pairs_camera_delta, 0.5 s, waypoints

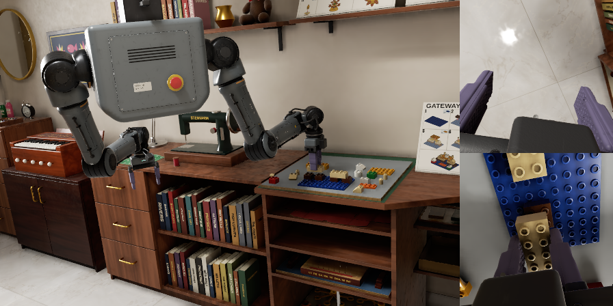R 349 52 1830, 9 96 25, -54 26 -80, 30. L -353 129 1898, 9 96 24, 93 -17 33, 94. Base. Camera 1367, -9 -96 -25

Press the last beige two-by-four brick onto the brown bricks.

R: position x=+1 y=+8 z=-6 rotation rx=-0.2 ry=+0.0 rz=+0.2 grip=-30 | L: position x=+0 y=+0 z=+1 rotation rx=+0.1 ry=+0.0 rz=+0.0 | base forward=+0 left=+0 turn_left=+0.0
